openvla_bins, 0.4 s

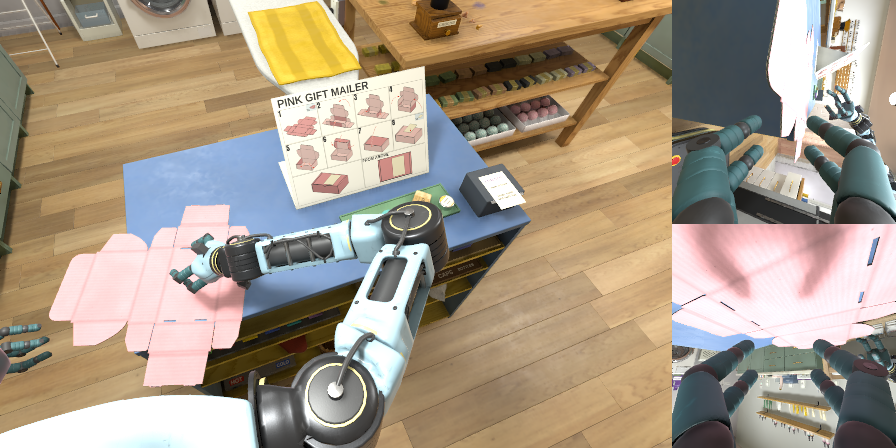R -321 88 810, -72 10 69, -39 76 -52, 60, tips 19 -38 131, 19 38 131, -19 38 131, -19 -38 131. L -641 255 780, 81 -21 54, 30 -65 -70, 46, tips 19 31 131, 19 -31 131, -19 -31 131, -19 31 131. Base. Camera 1627, 2 -56 -83

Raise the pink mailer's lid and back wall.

128 128 128 128 128 128 136 128 128 128 128 128 128 128 128 128 128 128 128 128 130 134 130 132 125 104 128 128 128 128 128 128 128 128 128 128 128 128 128 128 128
